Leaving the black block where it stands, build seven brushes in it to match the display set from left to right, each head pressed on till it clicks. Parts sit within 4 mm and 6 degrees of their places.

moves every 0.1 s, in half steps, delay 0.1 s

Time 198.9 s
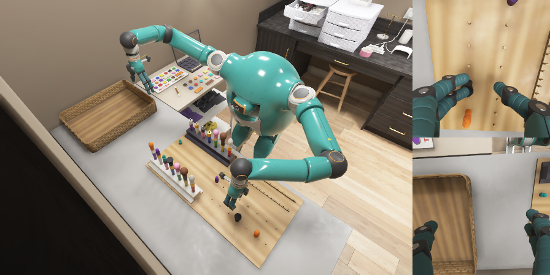C550 R411670484500600500575500433126t500425646i512574647m488574647e441635549 L524711345499600500567500575036t500527645i512474647m488475647e598654352

L514538449
L507522472
hold
hold
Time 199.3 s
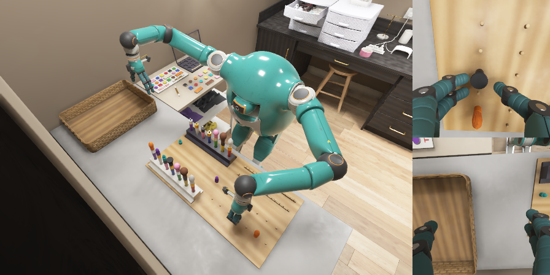C550 R411670484500600500575500433126t500425646i512574647m488574647e441635549 L526718335499600500567500574036t500527645i512474647m488475647e600658352

L500500500
L500504500
L499526502
L497550503
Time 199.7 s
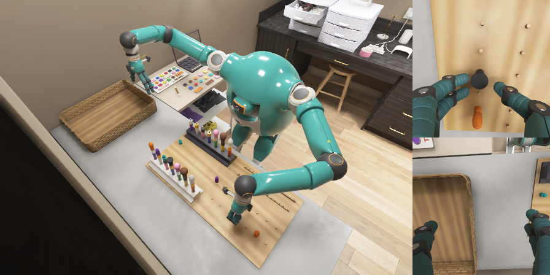C550 R411670484500600500575500433126t500425646i512574647m488574647e441635549 L526718335499600500567501575036t500527645i512474647m488475647e600658352

L499552502
L500536500t500496500i500505500m500505500
L500520500
L500508500t500496500i500506500m500506500
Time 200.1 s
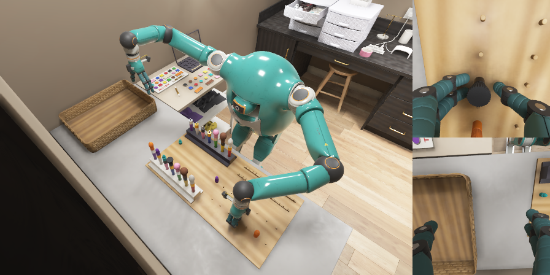C550 R411671484500600500575500433126t500425646i512574647m488574647e441635549 L526728335499600500567501575032t500525645i512476647m488477647e599662352

Lt500496500i500506500m500506500
L499502502t500496500i500506500m500506500
L499504502t500496500i500506500m500506500
Lt500496501i500506500m500506500
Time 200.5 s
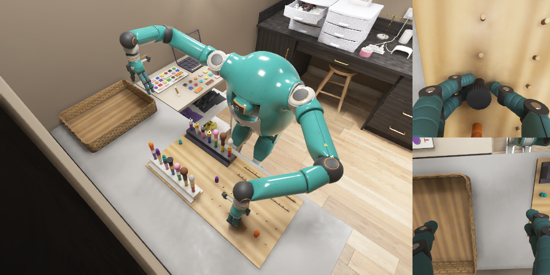C550 R411671484500600500575500433126t500425646i512574647m488574647e441635549 L526729336499600500567501575020t500520645i512483647m488484647e599663352

Lt500496501i500506500m500506500
Lt500495500i500506500m500500499
Lt500494499i500506499
Lt500499499i500506499
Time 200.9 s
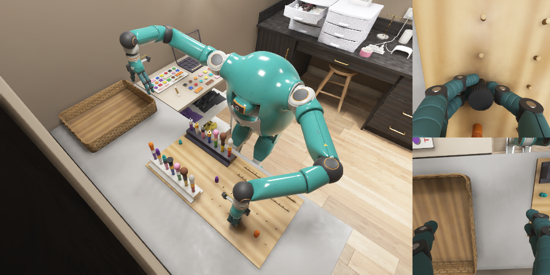C550 R411671484500600500575500433126t500425646i512574647m488574647e441635549 L526729335499600500567501575011t500516646i512489647m488486647e599663352

Lt500495498i500504498m500506499
Lt500486494i500510495m500513496
L500494500t500482492i500513494m500516494
L500482500i500511495
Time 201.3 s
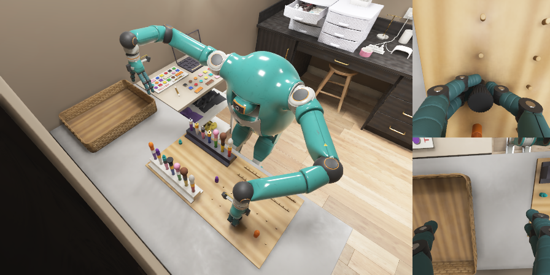C550 R411671484500600500575500433126t500425646i512574647m488574647e441635549 L526729336499600500567501575008t500514645i512492646m488486647e599663352

L495466512
L489456535e498474499
L483452558500498500500
L477452575i500508497
